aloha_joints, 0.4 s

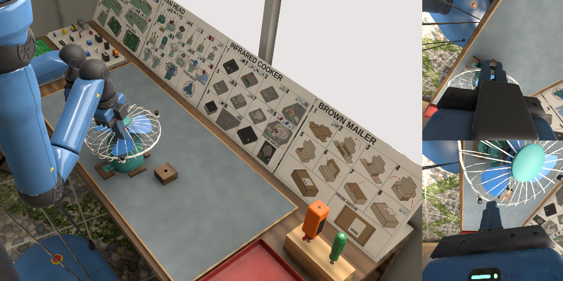R joints -35 -10 128 -12 -113 94, 340 -85 228, 17 -11 -98, 89 45 11, 0. L joints -22 -15 122 0 -108 143, 318 118 171, 0 0 -100, 87 50 0, 13. Torso joints 811. Base. Camera -65 -974 1131, 46 55 -70, 78 -62 3
[-0.392, -0.255, 2.130, -0.001, -1.880, 2.488, 0.14, -0.608, -0.177, 2.232, -0.206, -1.968, 1.633, 0.00, 0.811, 0.000, 0.000, 0.000]

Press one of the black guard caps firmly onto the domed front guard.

[-0.399, -0.240, 2.237, 0.001, -1.966, 2.460, 0.29, -0.462, -0.231, 2.255, -0.056, -1.965, 2.221, 0.00, 0.811, 0.000, 0.000, 0.000]
